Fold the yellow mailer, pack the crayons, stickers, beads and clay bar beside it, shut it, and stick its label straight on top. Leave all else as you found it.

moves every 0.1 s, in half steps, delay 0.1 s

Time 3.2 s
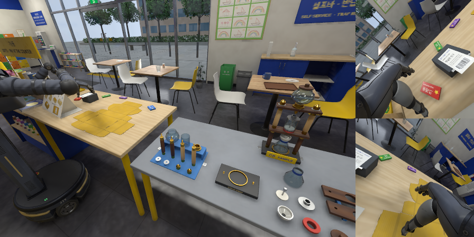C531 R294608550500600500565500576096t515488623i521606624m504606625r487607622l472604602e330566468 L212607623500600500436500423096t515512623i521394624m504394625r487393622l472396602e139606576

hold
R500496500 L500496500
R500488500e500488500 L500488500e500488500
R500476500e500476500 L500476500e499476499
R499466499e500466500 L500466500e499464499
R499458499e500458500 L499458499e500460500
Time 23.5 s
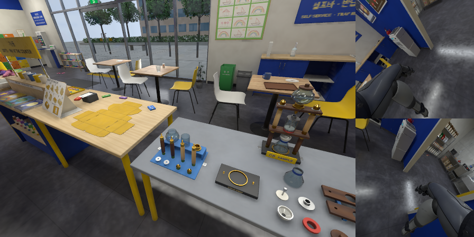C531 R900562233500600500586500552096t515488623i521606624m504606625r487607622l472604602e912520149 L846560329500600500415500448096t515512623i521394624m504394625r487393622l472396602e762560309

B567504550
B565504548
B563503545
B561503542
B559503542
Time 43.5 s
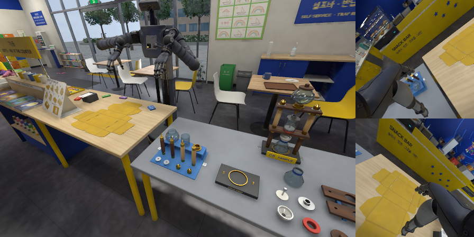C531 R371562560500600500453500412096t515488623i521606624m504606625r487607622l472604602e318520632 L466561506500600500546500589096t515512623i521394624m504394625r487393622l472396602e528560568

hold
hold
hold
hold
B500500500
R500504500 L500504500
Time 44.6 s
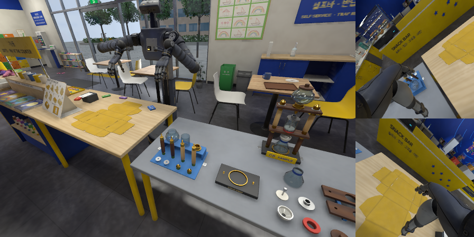C531 R371571560500600500454500411096t515488623i521606624m504606625r487607622l472604602e318528632 L467569506500600500546500589096t515512623i521394624m504394625r487393622l472396602e528568568

R500546500e500542500 L501546501e500542503
R500540500e500540500 L500540500e500540500
R500538500e500540500 L500538500e500540500
R500536500e500538500 L500536500e499538499
R499538501e500538500 L500538500e500538500
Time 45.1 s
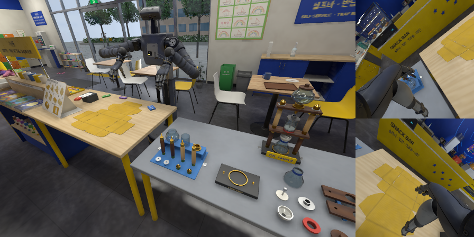C531 R371583560500600500454500411096t515488623i521606624m504606625r487607622l472604602e319540632 L467581506500600500546500589096t515512623i521394624m504394625r487393622l472396602e528579569

R499538501e500538500 L500536500e500538500
R501538501e500538500 L501538501e500538500
R500536500e500536500 L499536501e499538499
R500536500e500538500 L500538500e499538499
R500540500e500540500 L500540500e500540500
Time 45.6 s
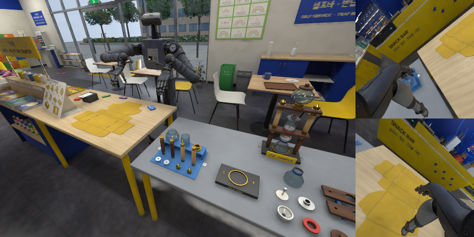C531 R371593560500600500454500411096t515488623i521606624m504606625r487607622l472604602e318550632 L467592506500600500546500589096t515512623i521394624m504394625r487393622l472396602e528590569

R500540500e500540500 L500538500e500540500
R500536500e500538500 L500536500e501538499
R500538500e500540500 L500538500e500540500
R501540501e500540500 L500540500e500540500
R500534500e500536500 L500534500e500538497
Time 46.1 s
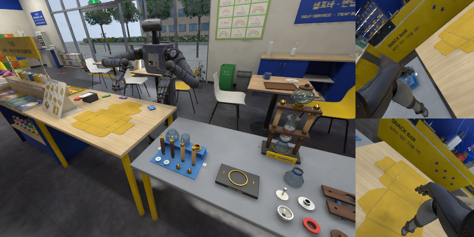C531 R371604560500600500454500411096t515488623i521606624m504606625r487607622l472604602e319561632 L467603506500600500546500589096t515512623i521394624m504394625r487393622l472396602e528601569

R500522500e499528499 L500522500e499530493
R500510500e500516500 L500510503e499516496
hold
L500500500
hold
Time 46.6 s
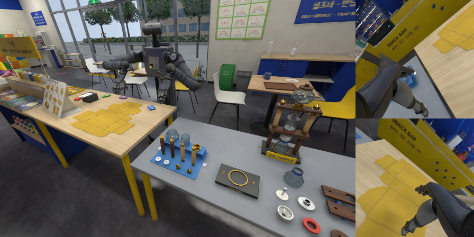C531 R371607560500600500454500411096t515488623i521606624m504606625r487607622l472604602e318565632 L467606506500600500546500589096t515512623i521394624m504394625r487393622l472396602e528605568

hold
hold
R501502501
R506504503501500499500
R511506506503498494500
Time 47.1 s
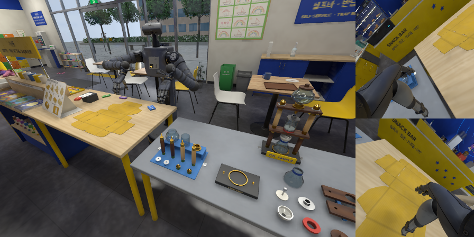C531 R371608560500600500454501411096t515488623i521606624m504606625r487607622l472604602e319565632 L467606506500600500546500589096t515512623i521394624m504394625r487393622l472396602e528605568

R517510506505498490500e499498501
R524514511506498486500e500496500
R532516514510498482500e500498497
R538520517513498479500e502500496
R543520520513498476500e503502497
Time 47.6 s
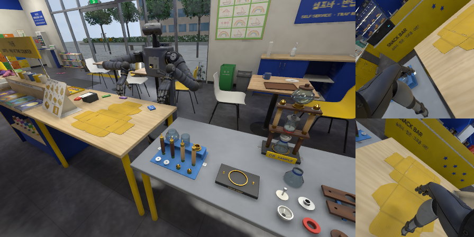C531 R380612564515599509457514411096t515488623i521606624m504606625r487607622l472604602e319565632 L467606506500600500546500589096t515512623i521394624m504394625r487393622l472396602e528605568

R550518524515498472500e501502499
R557518531519500468500e503504497
R563516534522502465500e503500494
R567512536524504461500e500498497
R570506539527506458500e504504496
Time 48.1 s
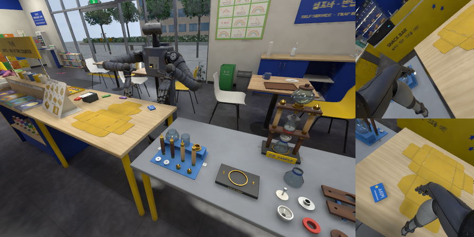C531 R397616573544586526465543417096t515488623i521606624m504606625r487607622l472604602e320566630 L467606506500600500546500589096t515512623i521394624m504394625r487393622l472396602e528605568

R574498540528508457500e504504496
R575492542531512454500e504502496
R577484541537516452500e503500494
R575474536540520452500e504500493
R571464529542522452500e504502493
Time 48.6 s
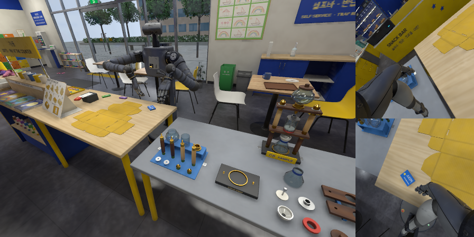C531 R420611584579547539482578440096t515488623i521606624m504606625r487607622l472604602e321566629 L467606506500600500546500589096t515512623i521394624m504394625r487393622l472396602e528605568

R566458523547526450500e502500496
R562452513551530452500e503502494
R555448500555534454500e504502493
R547448489558538456500e507506493
R538452473559542458500e506506495
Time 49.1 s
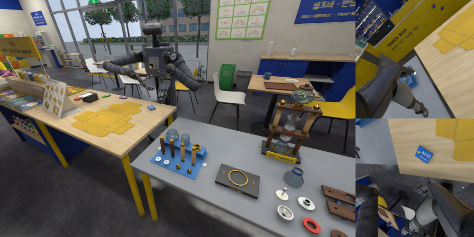C531 R437596586598491520512598487096t515488623i521606624m504606625r487607622l472604602e322567627 L467606506500600500546500589096t515512623i521394624m504394625r487393622l472396602e528605568

R528458460562544458500e503502494
R519466447563546462500e506504492
R508476432563548465500e507502490
R498486419563552468500e509504489
R489498409560554471500e510508488
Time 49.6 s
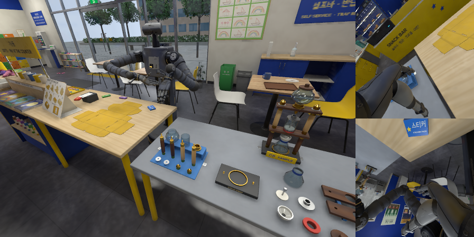C531 R441586567584463460550582529096t515488623i521606624m504606625r487607622l472604602e324567624 L467606506500600500546500589096t515512623i521394624m504394625r487393622l472396602e528605568

R480508400556556475500e515508483
R471520396553556480500e518506481
R463532397551556485500
R458542403550556489500
R455550411548554493500e522508477
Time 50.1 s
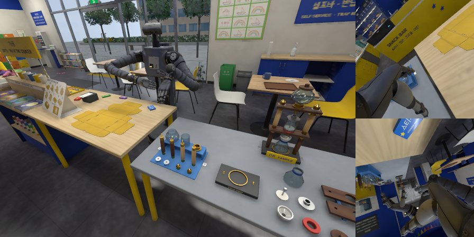C531 R430594537542485411579554528096t515488623i521606624m504606625r487607622l472604602e329568618 L467606506500600500546500589096t515512623i521394624m504394625r487393622l472396602e528605568

R454556425550552497500e525514477
R458562441551548502500e526510475
R462564459552542503500e530510474
R469566479552536503500e528508477
R477564496554530504500e528504477
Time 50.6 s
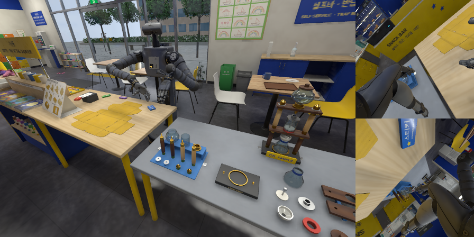C531 R418613522501532405588544516096t515488623i521606624m504606625r487607622l472604602e336571612 L467606506500600500546500589096t515512623i521394624m504394625r487393622l472396602e528605568

R486558511555524503500e529508478
R495554524554518502500e527506480
R503548535554514502500e527504480
R510536543552510500500e527500480
R516526549551506499500e526504484
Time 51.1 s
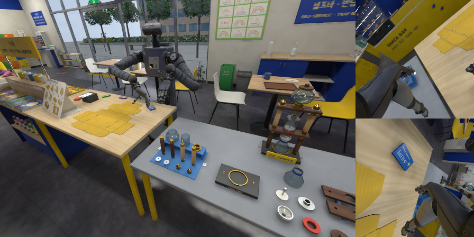C531 R416629531486574434590537522096t515488623i521606624m504606625r487607622l472604602e344572606 L467606506500600500546500589096t515512623i521394624m504394625r487393622l472396602e528605568

R518518551548502499500e524504485
R521512552545498496500
R523502550541496494500
R523496547538494494500
R523492545536494494500e520500489
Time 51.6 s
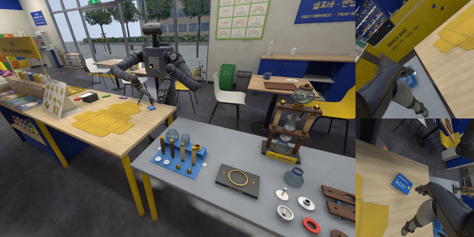C531 R422632546491595470591521537096t515488623i521606624m504606625r487607622l472604602e350574603 L467606506500600500546500589096t515512623i521394624m504394625r487393622l472396602e528605568

R520490542531494492500e517498489
R520488536527492494500
R515486530523492495500
R513486526520494495500
R511488520516496493500
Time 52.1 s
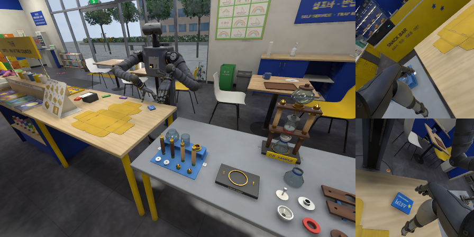C531 R428629557498600494589505546096t515488623i521606624m504606625r487607622l472604602e354574601 L467606506500600500546500589096t515512623i521394624m504394625r487393622l472396602e528605568

R507492516511496495500e504496496
R504494510507498499500e504494496
R503496506e503498497
hold
R500500500501500499500
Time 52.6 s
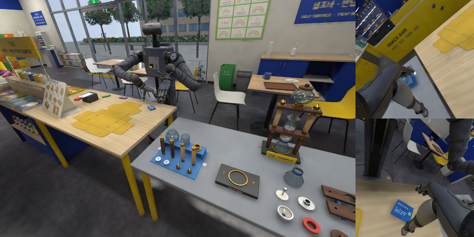C531 R429627559500600500588501548096t515488623i521606624m504606625r487607622l472604602e355574600 L467606506500600500546500589096t515512623i521394624m504394625r487393622l472396602e528605568

hold
hold
R503528500499498501500t500505501i500495501m500494500r500494500l500496502
R504554499t500507501i500492501m500499500
R504564499500498500500t500512503i500494502m500495500r500493500l500495503
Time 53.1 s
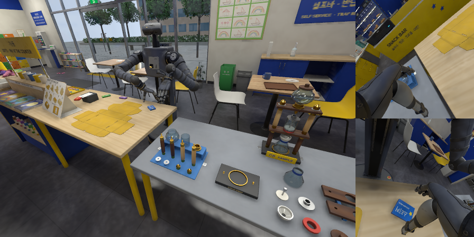C531 R430633559500600500587500548094t515493624i521600625m504603625r488602622l472601604e356577600 L467606506500600500546500589096t515512623i521394624m504394625r487393622l472396602e528605568

R501560499t500504500i500497500r500498500l500501499
R501548499t500503500i500497500m500495500r500495500l500496502e511518503
R500532500t500500499i500498499m500495500l501500500
R501524501i500501500m500499500l500497502
R500522500t500514501i500494501m500496500l500498501
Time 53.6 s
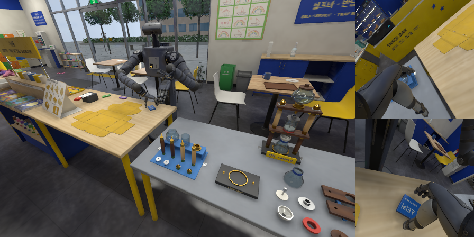C531 R430645559500600500587500549084t515498625i521596626m504597625r488596622l472599605e360583601 L467606506500600500546500589096t515512623i521394624m504394625r487393622l472396602e528605568

R500514500t500501500i500498500m500498500l499500500
Rt500507500i500496500m500497500l500499500
Rt500493499i500502499m500499500
Rl501499501
Rt500501499i500498499m500496500r500496500l501488503
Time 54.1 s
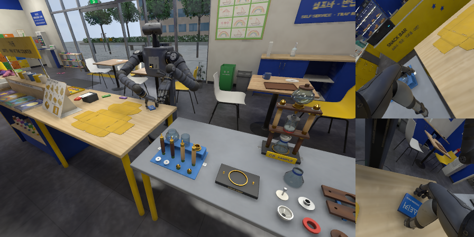C531 R430647559500600500587500549078t515501625i521594626m504594625r488595622l472596606e360584601 L467606506500600500546500589096t515512623i521394624m504394625r487393622l472396602e528605568

Rt500511500i500489500m500488500r500488500l500481503
Rt500512500i500488500m500488500r500488500
Rt500511500i500487500m500488500r500488500l500495500
Rt500499500i500499500m500499500r500494500l500502500
Rt500507500i500497500m500499500r500495500l500501500
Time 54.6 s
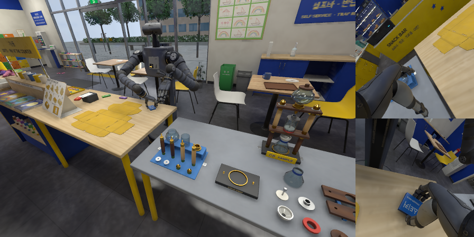C531 R430647559500600500587500549054t515512625i521580625m504580625r488580622l472579609e360584601 L467606506500600500546500589096t515512623i521394624m504394625r487393622l472396602e528605568

Rt501521497i500491499m500496499
Rt502534492i500482497m500490498r500496499l500498500
Rt502532492i500482497r500494499
Rt502533491i499479496m500488498l500496500
R500500500t501533491i499478496
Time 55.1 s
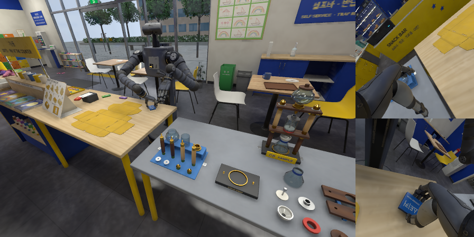C531 R430647559500600500587500549048t516516624i521580625m504580625r487579621l472577609e360584601 L467606506500600500546500589096t515512623i521394624m504394625r487393622l472396602e528605568

Rt501532491i500479496
Rt500530492i500481497m501490498
R500502500t500527493i500483497m501491498
Rt499525494i500484497m500492498
Rt499523496i500486498r501496500
Rt499522496m500493499
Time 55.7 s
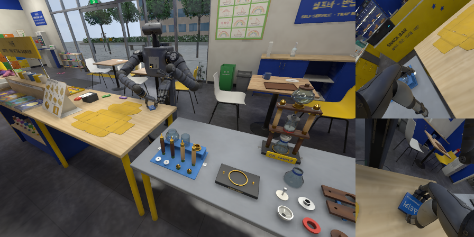C531 R430647559500600500587500549049t516515624i521579625m504578625r488578622l472575609e360584601 L467606506500600500546500589096t515512623i521394624m504394625r487393622l472396602e528605568

Ri500487498
R497496500m500494499
R497464500
R499430501t500525495i499486498m500493499r500496499
R490416510500504500500e466456499
R474424519500510500500e449458510
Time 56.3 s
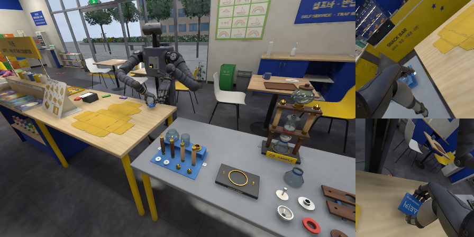C531 R429635560500600500588500548049t515515624i521579625m504579626r488578622l472575609e356578601 L467606505500600500546500589096t515512623i521394624m504394625r487393622l472396602e528605568

R445452535500518500500e424478536
R422482551500526500500e403492561
R413496560500530500500e399492576
R413500560501530499500
R415500558501528499500
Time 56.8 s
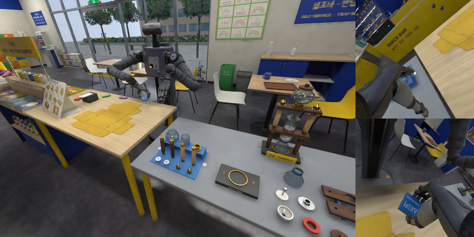C531 R409628573500600499597500526049t515515624i521579625m504579626r487578621l472575609e331574618 L466606506500600500546500589096t515512623i521394624m504394625r487393622l472396602e528605568

R413502560503528500500
R413502560501530501500e432488605
R413502560500530500500e442484610
R413500560500530500500e451482615
R413500560500530500500e463480615
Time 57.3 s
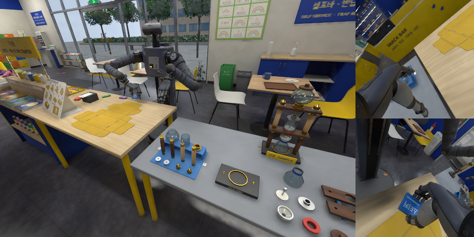C531 R385629590500600499600500497049t515515624i521579625m504579626r487578621l472575609e313571649 L467606506500600500546500589096t515512623i521394624m504394625r487393622l472396602e528605568

R413502557500528500500e471478618
R413502557503528500500
R413500560503530500500
R413500560500530500500
R415502558500530500500
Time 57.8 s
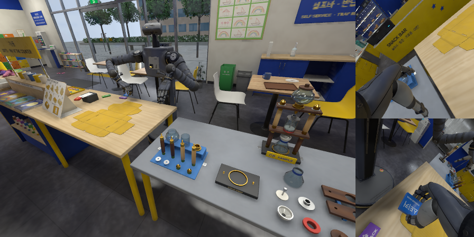C531 R361629606500600499595500469049t515515624i521579625m504579626r487578621l472575609e309564682 L467606506500600500546500589096t515512623i521394624m504394625r487393622l472396602e528605568

R415502558501530501500
R412502558501528501500
R412500558500528500500
R415500558500530500500
R415500558501530501500
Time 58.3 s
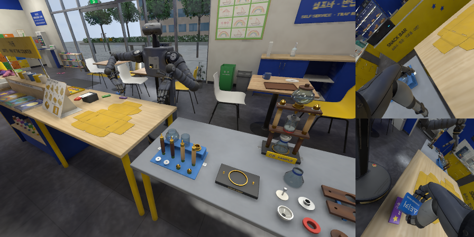C531 R336629622500600499582500443049t515515624i521579625m504579626r487578621l472575609e315555708 L467606506500600500546500589096t515512623i521394624m504394625r487393622l472396602e528605568

R413502560503530500500t499525495i500486498m501493498
R415506555500530500500
R429522547500524500500
R449540537501516501500
R473556518501508501500
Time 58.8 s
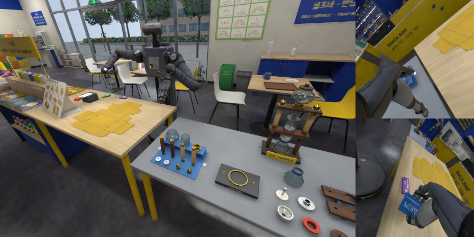C531 R316634636500600500566500425049t515515624i521578625m504579625r488578621l472575609e321549717 L467606506500600500546500589096t515512623i521394624m504394625r487393622l472396602e528605568

R491564505
R500550500500500500500
R501530499
R501520499
R501518501
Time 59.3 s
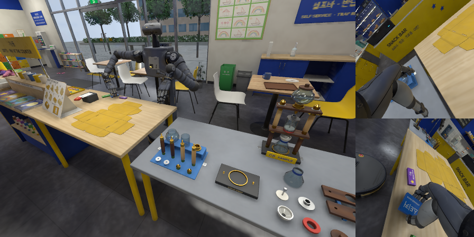C531 R315646637500600500565500424049t515515624i521578625m504579625r488578621l472575609e318552713 L467606506500600500546500589096t515512623i521394624m504394625r487393622l472396602e528605568

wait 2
Rt501526495
R500502500
Rt501520497i500489499m500494499r500497500
Rt500507500i500496500m500498500r500499500
R500500500t500499500i500501500m500501500r500501500l500501500
Rt500498500i500502500m500502500r500502500l500503500
Rt500498500i500503500m500504500r500504500l500504500
Rt500497500i500504500m500504500r500505500l500505500
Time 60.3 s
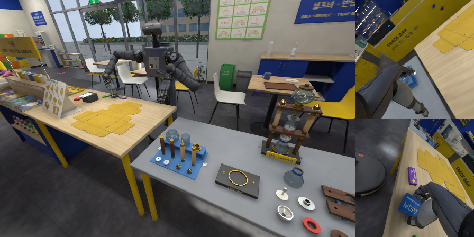C531 R315647637500600500565500424054t515512625i521580625m504581625r488580621l472577609e318553713 L467606506500600500546500589096t515512623i521394624m504394625r487393622l472396602e528605568

Rt500489500i500511500m500511500r500511500l500514499
Ri500511500m500510500r500511500l500514498
Rl501509498
Ri500502500l501504499
hold
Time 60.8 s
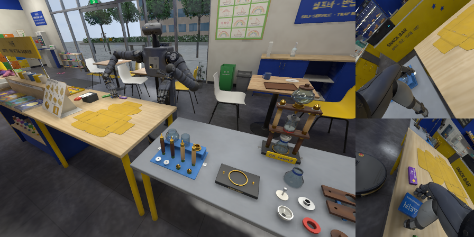C531 R315647637500600500565500424077t515501625i521593626m504592625r487593621l472594607e318553713 L467606506500600500546500589096t515512623i521394624m504394625r487393622l472396602e528605568

hold
R500496500
R500472500
R500448500
R500438500e515490527
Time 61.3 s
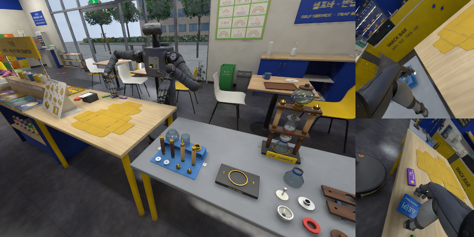C531 R315641637500600500565500424077t515500625i521593626m504592625r487593621l473594607e319551715 L466606506500600500546500589096t515512623i521394624m504394625r487393622l472396602e528605568

R500438500
R500438500
R501440501
R500438500
R500442500
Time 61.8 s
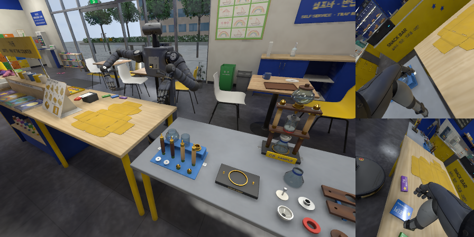C531 R315624637499600500565500424077t515500625i521593626m504592625r487593621l473594607e324548721 L467606506500600500546500589096t515512623i521394624m504394625r487393622l472396602e528605568

R500466500
R500490500
hold
hold
Le514486498
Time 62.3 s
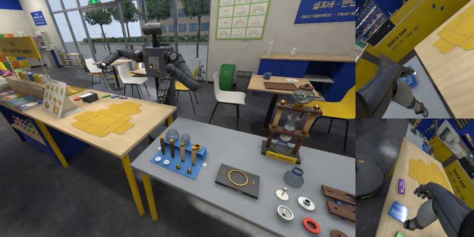C531 R315619637500600500565500424077t515500625i521593626m504593625r487593621l473594607e324548722 L466606506500600500546500589096t515512623i521394624m504394625r487393622l472396602e528605568

Le541460494
Le555440492
Le554432493
Le550430494
R500500500 Le543432496
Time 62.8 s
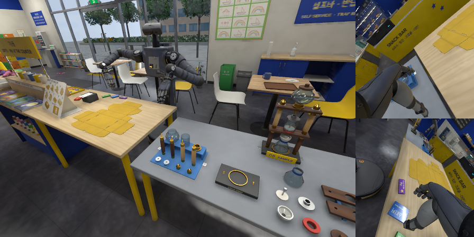C531 R315619637500600500565500424077t515500625i521593626m504593625r487593621l473594607e324548722 L467606506500600500546500589096t515512623i521394624m504394625r487393622l472396602e541589566

Le534434495
Le530436497
Le521442496
Le517450498
Le511456498
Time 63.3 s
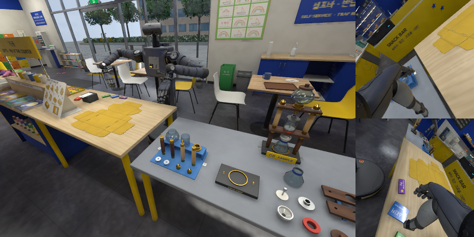C531 R315619637500600500565500424077t515500625i521593626m504593625r487593621l473594607e324548722 L467606506500600500546500589096t515512623i521394624m504394625r487393622l472396602e548573565

Le509460497
Le510460499
Le508466500
Le506472500
Le500474497
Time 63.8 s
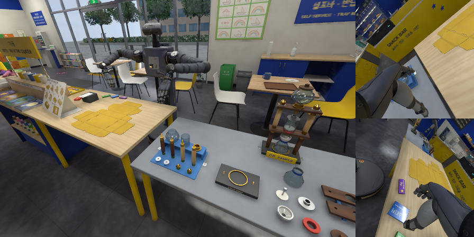C531 R315619637500600500565500424077t515500625i521593626m504593625r487593621l473594607e324548722 L467606506500600500546500589096t515512623i521394624m504394625r487393622l472396602e550563564

Le500476497
Le501478499
hold
hold
hold
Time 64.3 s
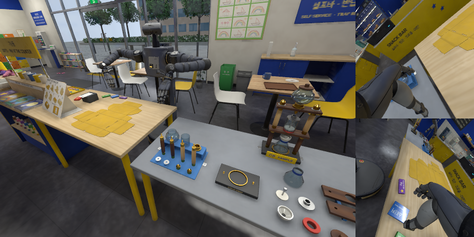C531 R315619637500600500565500424077t515500625i521593626m504593625r487593621l473594607e324548722 L467606506500600500546500589096t515512623i521394624m504394625r487393622l472396602e550559564

Rt504502500i500502499m500501500
Rt529519500i501510498m500509500r500503500
Rt552545488i503530488m500524500r499512498l497505498
Rt551568470i504538481m500544488r497531491l493515492
Rt519576456i504532480m500547478r496539484l491520486
Rt489559462m500531480r496534480l491523479
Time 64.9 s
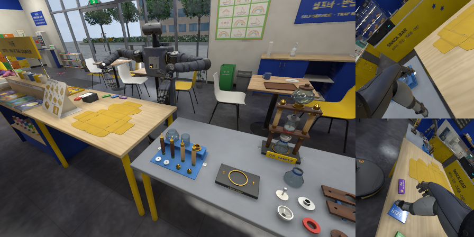C531 R315619637500600500565500424058t576556605i525628611m504630620r485617616l468605602e324548722 L467606506500600500546500589096t515512623i521394624m504394625r487393622l472396602e550559564

Ri501509491r498519486l494514485
Rt490510493i501504496m500501498r499505496l497505494
Rt495499504i501496504m500479515r500492507l499502498
Rt492491512i502487512m501424518r503449521l502482512
Rt485485515i502475518m501396479r506406497l510440511
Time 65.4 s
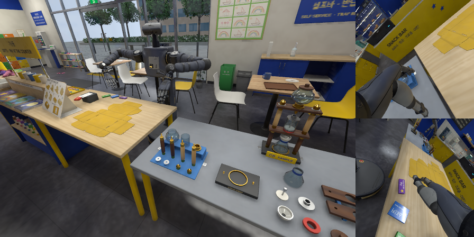C531 R315619637500600500565500424022t558599579i527637603m504635616r483635607l461619590e324548722 L467606506500600500546500589096t515512623i521394624m504394625r487393622l472396602e550559564

Rt479483512i502480513m501422443r507412455l516420479
Rt483488506m501470446r507455442l513444453
Rt489493503i500493504r502490465l508482458
Rt496497501i500494503m500500493r499500490l503500483
Rt499497502r500500494l501501495
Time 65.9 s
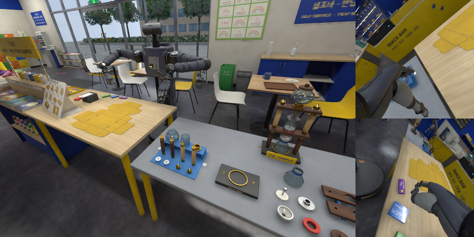C531 R315619637500600500565500424000t533580594i529613620m506540566r490537564l478537558e324548722 L467606506500600500546500589096t515512623i521394624m504394625r487393622l472396602e550559564

Rt507502493i494511495l500500497
Rt506504492i495514493l500500498
Rt502504493i497513493
Rt500502497i501509494
Ri501509493
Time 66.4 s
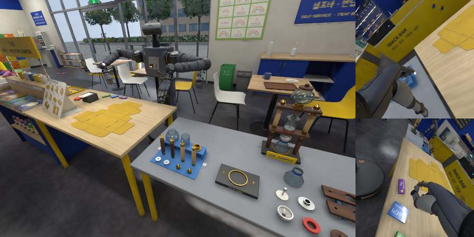C531 R315619637500600500565500424000t538583587i525625614m505540564r490537559l478537555e324548722 L467606506500600500546500589096t515512623i521394624m504394625r487393622l472396602e550559564

Rt500500499i501508494
Ri501508493
Ri501506494
Ri500504495
hold
Ri500505495
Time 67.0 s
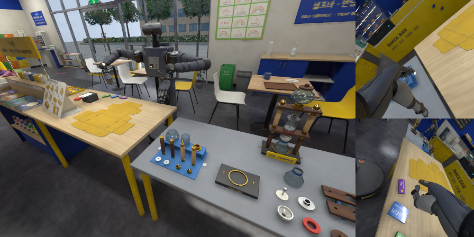C531 R315619637500600500565500424000t538583586i526636605m505540564r490537559l478537555e324548722 L467606506500600500546500589096t515512623i521394624m504394625r487393622l472396602e550559564

hold
Ri501504495
Ri501504495 Lt504498501i500498499
Ri501504495 Lt530479502i501490496m500493499r500498499
Lt555449491i503474485m500482496r499488496l498496498
